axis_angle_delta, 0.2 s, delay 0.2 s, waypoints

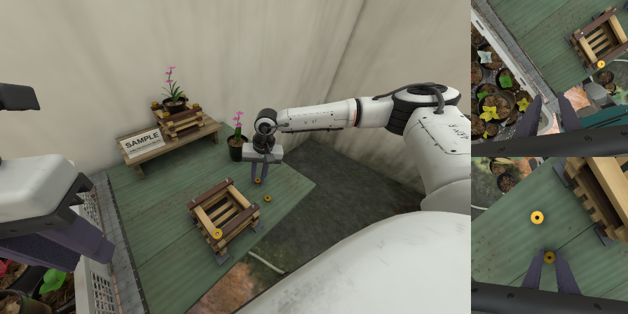R 451 -292 817, 0 0 -100, 54 84 0, 24. L 300 119 1049, 0 0 -100, -24 -97 -1, 35. Base. Camera 144 -38 1304, 65 -33 -68, -45 -89 0

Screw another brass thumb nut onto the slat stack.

right position: 0.1 1.6 5.7; rotation: 0.02 -0.03 1.00 8.0; gripper: 0.0
left position: 0.0 0.0 0.0; rotation: 0.13 -0.87 -0.47 0.1
base: 0.0 0.0 0.0
